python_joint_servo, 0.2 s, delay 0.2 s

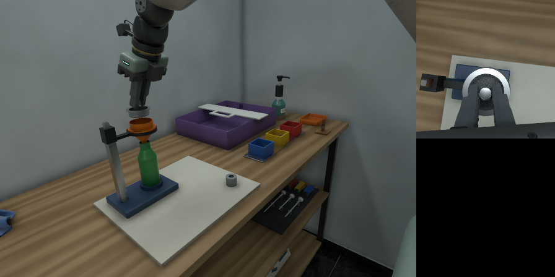R joints -20 31 -13 78 12 48 -7, 698 143 276, 40 11 -91, 21 -98 -2, 15. Torso joints 500. Base. Camera 146 463 418, 65 -66 -38, -73 -68 -6
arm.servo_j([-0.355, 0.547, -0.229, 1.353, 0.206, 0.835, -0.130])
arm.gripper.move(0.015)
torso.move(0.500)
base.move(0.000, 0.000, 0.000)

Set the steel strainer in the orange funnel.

arm.servo_j([-0.354, 0.549, -0.226, 1.370, 0.207, 0.817, -0.132])
arm.gripper.move(0.009)
